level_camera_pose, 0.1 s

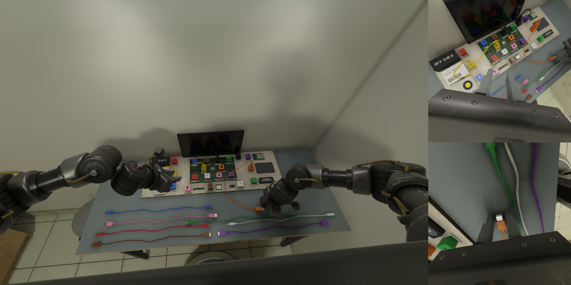R 224 812 253, -14 99 1, -7 0 -100, 26. L -150 604 312, 38 81 45, 76 0 -65, 29. Base. Head -5 52. Camera 826, 0 79 62, 100 0 0
R556703313486599501493500400026 L463651328538581545576500435029 B500500500 E500500

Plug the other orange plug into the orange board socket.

R556703313486599501493500400000
